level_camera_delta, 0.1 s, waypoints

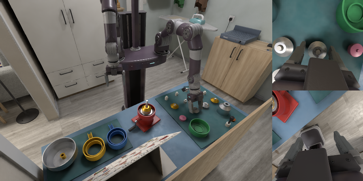R -137 529 706, 1 99 -14, -100 0 -8, 94. L 403 708 640, 17 91 -37, -91 0 -42, 70. Base. Camera 740, -1 64 77, 100 1 0

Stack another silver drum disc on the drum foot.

R499500500501500500500 L499500500 B500500500
